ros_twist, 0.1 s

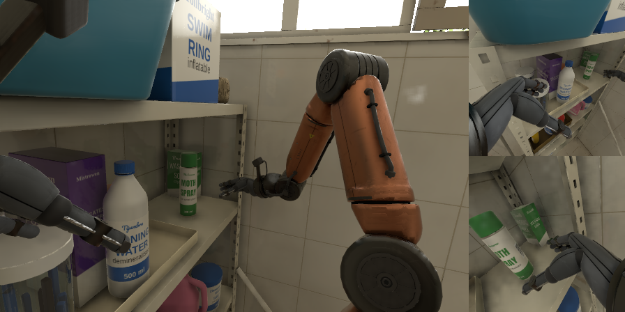R 406 -475 88, 86 37 -36, 37 -93 -6, 81, tips 13 -10 103, 18 89 104, 3 90 105, -11 90 102. L 316 65 252, -16 -73 -66, -98 20 1, 81, tips 13 10 103, 18 -89 104, 3 -89 105, -11 -90 102. Camera 142 196 351, 32 -92 -21, -94 -34 5

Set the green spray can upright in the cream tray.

right_twist: {linear: {x: 0.016, y: -0.006, z: -0.045}, angular: {x: -0.09, y: 0.05, z: -0.02}}
right_gripper: {position: 0.081}
right_thumb: {thumb_x: 0.000, thumb_y: 0.000, thumb_z: 0.000}
right_index: {index_x: 0.000, index_y: 0.000, index_z: 0.000}
right_middle: {middle_x: 0.000, middle_y: 0.000, middle_z: 0.000}
right_ring: {ring_x: 0.000, ring_y: 0.000, ring_z: 0.000}
left_twist: {linear: {x: 0.000, y: 0.000, z: 0.000}, angular: {x: 0.00, y: 0.00, z: 0.00}}
left_gripper: {position: 0.081}
left_thumb: {thumb_x: 0.000, thumb_y: 0.000, thumb_z: 0.000}
left_index: {index_x: 0.000, index_y: 0.000, index_z: 0.000}
left_middle: {middle_x: 0.000, middle_y: 0.000, middle_z: 0.000}
left_ring: {ring_x: 0.000, ring_y: 0.000, ring_z: 0.000}
